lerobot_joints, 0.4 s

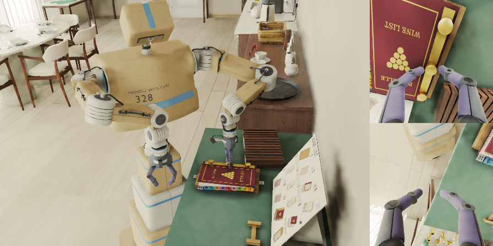R joints 95 7 -111 103 -69 1 118, 331 -102 136, 0 0 -100, 39 92 0, 36, tips 0 -27 146, 0 26 147. L joints 80 39 -109 122 -72 -21 150, 273 251 74, 0 0 -100, -93 36 0, 30, tips 0 23 146, 0 -23 146. Torso joints 584. Base. Camera 1366 -468 1007, -79 37 -48, 45 89 -6
{"right_j1.pos": 95.5, "right_j2.pos": 7.0, "right_j3.pos": -110.9, "right_j4.pos": 102.7, "right_j5.pos": -69.2, "right_j6.pos": 0.6, "right_j7.pos": 118.0, "right_grip.pos": 29, "right_thumb_x.pos": 0.0, "right_thumb_y.pos": -26.6, "right_thumb_z.pos": 146.1, "right_index_x.pos": 0.0, "right_index_y.pos": 25.9, "right_index_z.pos": 146.6, "left_j1.pos": 79.6, "left_j2.pos": 38.6, "left_j3.pos": -108.5, "left_j4.pos": 121.9, "left_j5.pos": -72.3, "left_j6.pos": -20.6, "left_j7.pos": 150.5, "left_grip.pos": 24, "left_thumb_x.pos": 0.0, "left_thumb_y.pos": 23.3, "left_thumb_z.pos": 146.1, "left_index_x.pos": 0.0, "left_index_y.pos": -23.0, "left_index_z.pos": 146.3, "t1.pos": 583.9, "forward.pos": 0.0, "left.pos": 0.0, "turn_left.pos": 0.0}

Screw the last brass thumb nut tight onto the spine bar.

{"right_j1.pos": 95.5, "right_j2.pos": 7.0, "right_j3.pos": -110.9, "right_j4.pos": 102.8, "right_j5.pos": -69.2, "right_j6.pos": 0.6, "right_j7.pos": 118.1, "right_grip.pos": 28, "right_thumb_x.pos": 0.0, "right_thumb_y.pos": -27.3, "right_thumb_z.pos": 146.1, "right_index_x.pos": 0.0, "right_index_y.pos": 26.7, "right_index_z.pos": 146.5, "left_j1.pos": 79.5, "left_j2.pos": 38.8, "left_j3.pos": -108.5, "left_j4.pos": 122.0, "left_j5.pos": -72.3, "left_j6.pos": -20.7, "left_j7.pos": 150.5, "left_grip.pos": 17, "left_thumb_x.pos": 0.0, "left_thumb_y.pos": 18.3, "left_thumb_z.pos": 146.1, "left_index_x.pos": 0.0, "left_index_y.pos": -19.0, "left_index_z.pos": 146.3, "t1.pos": 583.9, "forward.pos": 0.0, "left.pos": 0.0, "turn_left.pos": 0.0}
